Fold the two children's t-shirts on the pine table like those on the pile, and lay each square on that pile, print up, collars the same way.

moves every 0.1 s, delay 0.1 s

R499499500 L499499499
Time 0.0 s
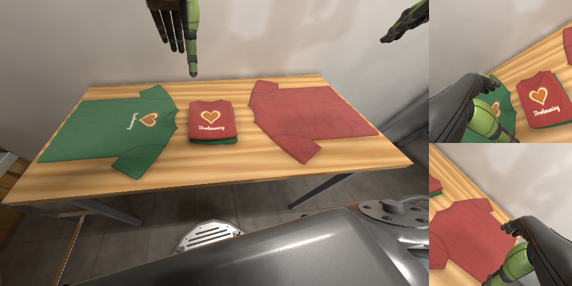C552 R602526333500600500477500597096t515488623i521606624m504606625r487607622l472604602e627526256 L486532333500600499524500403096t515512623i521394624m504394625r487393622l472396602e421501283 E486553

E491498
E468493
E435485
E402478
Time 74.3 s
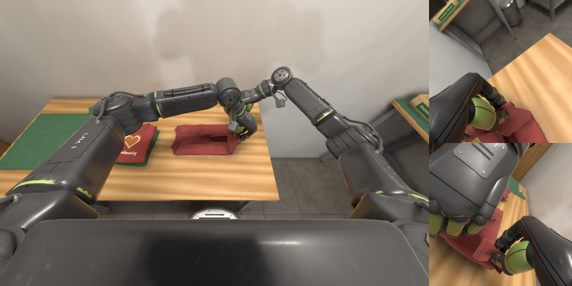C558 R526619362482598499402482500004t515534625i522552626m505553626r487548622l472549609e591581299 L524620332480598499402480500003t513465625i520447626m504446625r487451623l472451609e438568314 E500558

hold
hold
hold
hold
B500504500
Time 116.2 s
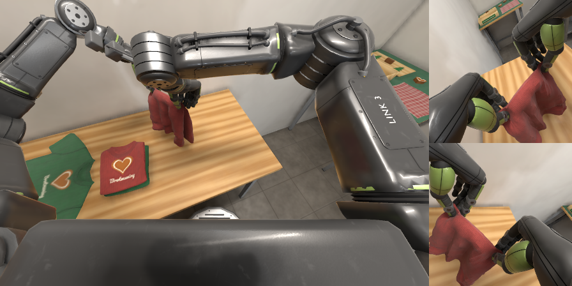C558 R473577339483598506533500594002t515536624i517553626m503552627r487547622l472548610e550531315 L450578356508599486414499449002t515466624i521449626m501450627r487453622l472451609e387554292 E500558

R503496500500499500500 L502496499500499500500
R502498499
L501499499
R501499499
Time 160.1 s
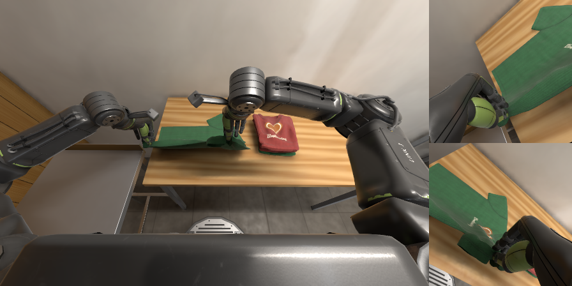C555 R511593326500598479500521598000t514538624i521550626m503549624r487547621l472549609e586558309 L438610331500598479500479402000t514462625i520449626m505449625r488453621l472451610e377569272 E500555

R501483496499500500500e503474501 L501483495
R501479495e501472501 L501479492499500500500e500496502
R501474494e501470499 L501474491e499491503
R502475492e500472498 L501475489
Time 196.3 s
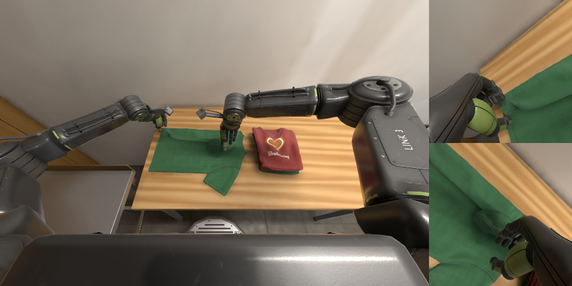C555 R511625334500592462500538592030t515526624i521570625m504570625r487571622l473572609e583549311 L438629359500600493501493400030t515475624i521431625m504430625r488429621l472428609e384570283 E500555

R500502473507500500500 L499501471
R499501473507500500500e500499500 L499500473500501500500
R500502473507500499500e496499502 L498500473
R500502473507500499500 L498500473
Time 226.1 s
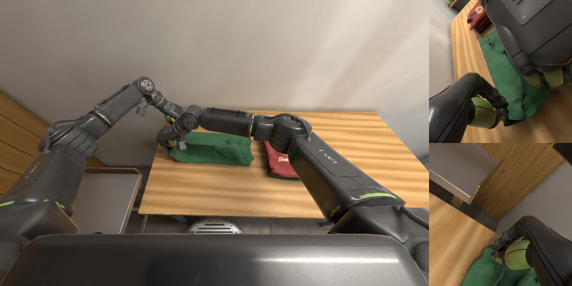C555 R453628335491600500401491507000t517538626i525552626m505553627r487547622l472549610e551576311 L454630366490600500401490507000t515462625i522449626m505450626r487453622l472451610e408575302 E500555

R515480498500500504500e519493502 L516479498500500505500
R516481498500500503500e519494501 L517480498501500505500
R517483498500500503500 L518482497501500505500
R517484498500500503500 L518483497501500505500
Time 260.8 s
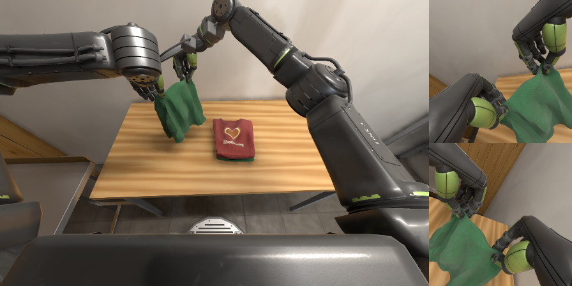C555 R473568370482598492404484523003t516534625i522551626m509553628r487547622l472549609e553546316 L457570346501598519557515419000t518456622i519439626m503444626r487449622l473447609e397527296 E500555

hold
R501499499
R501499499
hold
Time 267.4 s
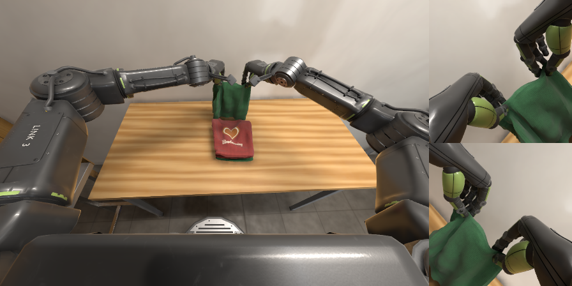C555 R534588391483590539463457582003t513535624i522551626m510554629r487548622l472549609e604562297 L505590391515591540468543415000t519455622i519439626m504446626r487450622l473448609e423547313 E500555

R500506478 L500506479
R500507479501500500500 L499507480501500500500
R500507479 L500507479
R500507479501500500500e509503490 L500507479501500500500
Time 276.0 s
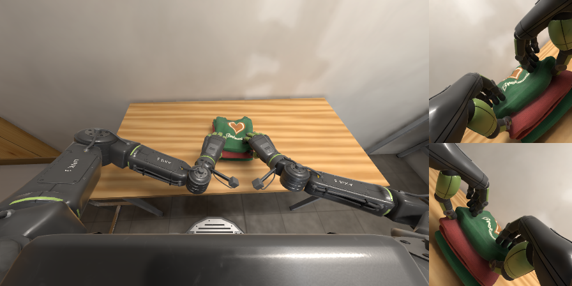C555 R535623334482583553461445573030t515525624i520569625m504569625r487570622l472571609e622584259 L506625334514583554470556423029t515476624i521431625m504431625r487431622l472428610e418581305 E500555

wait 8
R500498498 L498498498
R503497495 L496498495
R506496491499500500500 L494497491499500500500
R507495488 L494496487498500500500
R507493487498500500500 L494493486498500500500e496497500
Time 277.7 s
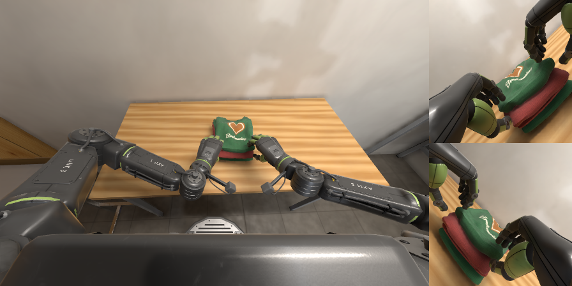C555 R540619327482586547461450577030t515525624i520569625m504569625r487570622l472571609e627574254 L502621327514586548470550419029t515476624i521431625m504431625r487431622l472428610e414579304 E500555

R505484496493500499500 L493485495493500500500
R506484497493500500500 L493485497493500500500
R506484499493500500500 L493485498493500500500
R505485500493500500500 L492485499493500500500e490482502
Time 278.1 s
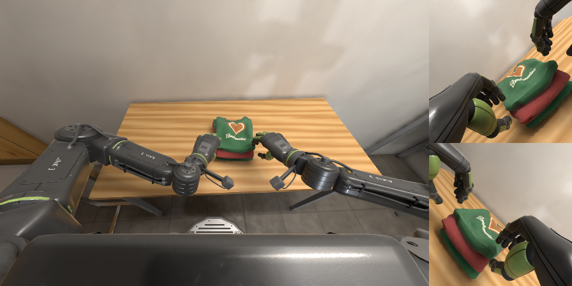C555 R542613325482590539461457581030t515525624i520569625m504569625r487570622l472571609e629568254 L499616325514590541470543415029t515476624i521431625m504431625r487431622l472428610e411576305 E500555

R505484501493500500500 L492485500493500499500
R506484501493500500500 L493485500493500499500
R506486501494500499500 L493486499494500500500
R505488500495500499500 L493488499495500500500
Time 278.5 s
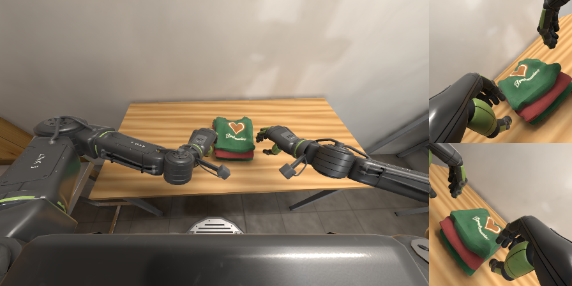C555 R545607325482594530461465585030t515525624i520569625m504569625r487570622l472571609e631562254 L497610325514594531471534410029t515476624i521431625m504431625r487431622l472428610e407569305 E500555

R505490500496500500500 L493491499496500500500
R504493500497500500500 L494494499497500500500
R502496500
L498499499
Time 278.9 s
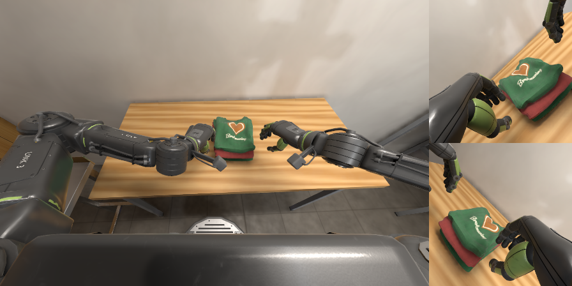C555 R548603326482596523460471587030t515525624i520569625m504569625r487570622l472571609e631559253 L494606324514596524471528408029t515476624i521431625m504431625r487431622l472428610e404565304 E500555

hold
L499499499
R500499499t500490500i501510501m500510500r500510500l501510500 L498499500t500510500i500489500m500490500r500489500l500490500
R502498499t500478500i501522501m500522500r501516501l500519500 L495498501t500522500i500477500m500478500r500480500l500479499
R504498500499501499500t500468499i500531500m500530500r501525501l499525496 L492497501499500501500t500532500i500469500m500470500r500470500l499473494
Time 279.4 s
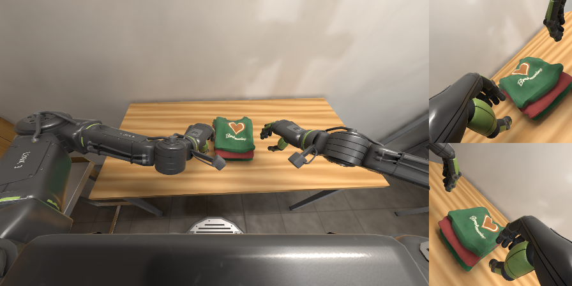C555 R548603326482596523461471587041t515519625i521575626m504575625r487575622l472577610e631558253 L493606325514596524471528408041t515481624i521425625m504425625r487424622l472422610e403565303 E500555

R507497502498501499500t500473498m500523501r500523500l501519494 L488497502498499501500t500527499i500477499m500475500r500476500l501482494
R510496503498502499500t500484498m500516500r500517498l500513494 L485496504498498501500m500484500r500484499
R513495504498502498500i500506498r500511498l500508496 L482495505497498501500i500494499r500493499l500493496
R514495504497502498500r500506499 L479495505497498501500e482487489
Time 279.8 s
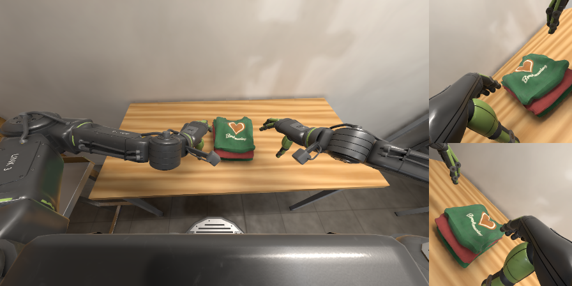C555 R552602327484596521462474589096t515490623i521602625m504603626r488601622l472601604e632557252 L489606326512597522472525407096t515511623i521398625m504396626r487396622l473400605e399563301 E500555

R515495505497502498500 L478495506497498502500
R515495504497503498500 L478494506496498502500
R515495504497503498500 L478494507496498501500
R515495505497502498500 L478495506497498501500
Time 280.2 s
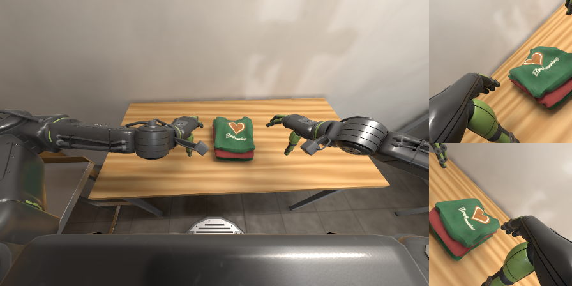C555 R559600329487598517465480591096t515488623i521606624m504606626r488607621l472604603e632554249 L479603329509598517474519405096t515512623i521394624m504394626r487394622l473398604e390557295 E500555

R515495505497502497500 L478495506497498502500
R516495505498502497500 L478495506497498502500
R516495505498503498500 L478495507497498502500
R515495505497503498500 L478495506497498502500
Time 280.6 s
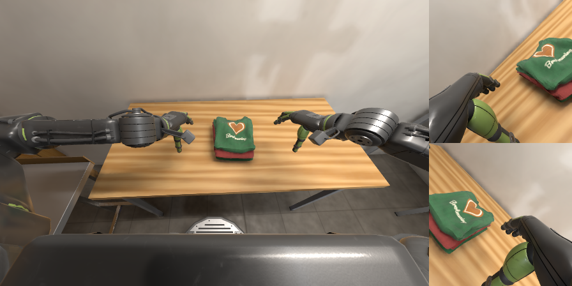C555 R566599331491599514467484593096t515488623i521606624m504606626r488607621l472604603e633553248 L471602331507599513476514404096t515512623i521394624m504394626r487394621l473398604e385555290 E500555

R515495505497502498500 L478494506496498502500
R515495504497502498500 L478494506496498502500
R516495504497503498500 L478495506497498501500e492490488
R516495505497503498500 L478495506497498501500e492490488
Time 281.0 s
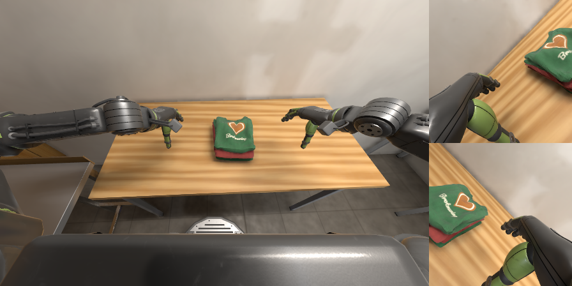C555 R573597334494599509470490595096t515488623i521606624m504606626r488607621l472604603e633552248 L461600335503600507479507402096t515512623i521394624m504394626r487394621l473398604e379551283 E500555

R516495505497502498500 L478495506497498502500e494495490
R514495504498502498500 L480495506497498502500
R512496503498502498500 L483496505497498501500
R510497503498502498500 L486496503498499501500
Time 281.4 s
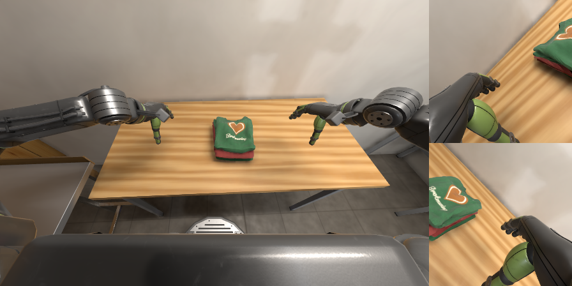C555 R580596336497600505473494596096t515488623i521606624m504606626r488607621l472604603e633552248 L453598337501600503482503402096t515512623i521394624m504394626r487394621l473398604e377549279 E500555

R507497502 L489497502499499501500
R504498501 L493498501499499501500
R502498500500500499500 L497498500
hold
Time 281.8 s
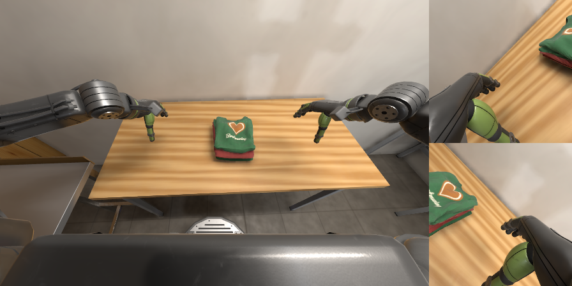C555 R583595337498600503475496597096t515488623i521606624m504606626r488607621l472604603e633552249 L448597339500600500483500401096t515512623i521394624m504394626r487394621l473398604e376548277 E500555

hold
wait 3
L500500498
hold
hold
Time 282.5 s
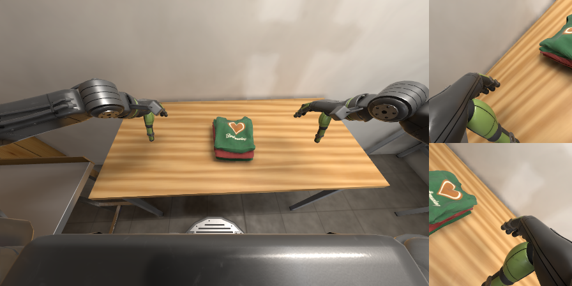C555 R583595337499600503475497597096t515488623i521606624m504606626r488607621l472604603e633552249 L448597338500600500483500401096t515512623i521394624m504394626r487394621l473398604e376549277 E500555

L500499499
hold
hold
hold
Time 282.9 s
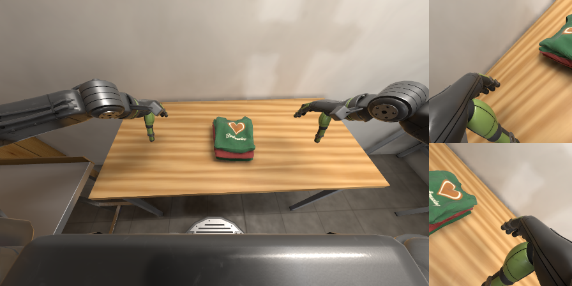C555 R583595337499600503475497597096t515488623i521606624m504606626r488607621l472604603e633552249 L448597338500600500483500401096t515512623i521394624m504394626r487394621l473398604e376549277 E500555

hold
hold
hold
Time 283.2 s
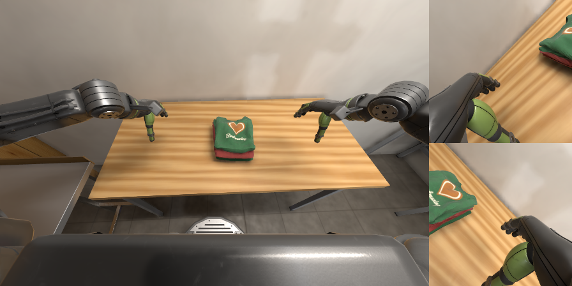C555 R583595337499600503475497597096t515488623i521606624m504606626r488607621l472604603e633552249 L448597338500600500483500401096t515512623i521394624m504394626r487394621l473398604e376549277 E500555

hold
hold
hold
hold
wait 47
done
